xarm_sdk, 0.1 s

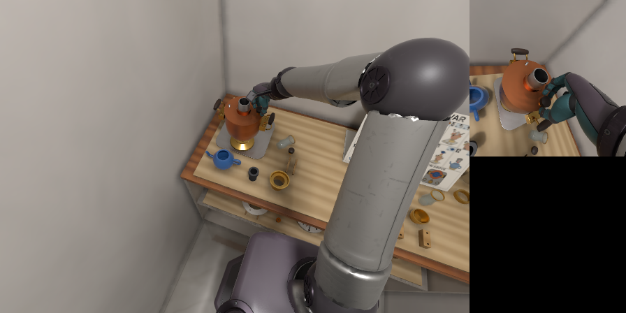R 567 290 258, 0 0 -100, 73 68 0, 29, tips 15 25 125, 24 68 125, 7 69 125, -10 41 65, -21 39 59. Base. Camera 6 179 858, 48 18 -86, 35 -94 0
arm.set_servo_cartesian([566.7, 289.7, 258.1, 179.9, 0.3, 133.1])
arm.set_gripper_position(255)
arm.move_thumb(15.0, 25.0, 124.8)
arm.move_index(24.3, 68.4, 125.4)
arm.move_middle(6.7, 69.1, 125.3)
arm.move_ring(-9.8, 40.9, 65.4)
arm.move_little(-21.5, 39.2, 59.0)
base.move(0.0, 0.0, 0.0)

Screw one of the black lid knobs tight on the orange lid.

arm.set_servo_cartesian([566.5, 289.7, 258.0, 179.9, 0.1, 133.1])
arm.set_gripper_position(169)
arm.move_thumb(15.0, 31.0, 124.8)
arm.move_index(23.3, 63.4, 125.4)
arm.move_middle(6.6, 64.1, 125.3)
arm.move_ring(-9.8, 39.9, 65.9)
arm.move_little(-21.3, 39.2, 58.8)
base.move(0.1, -0.2, 0.0)
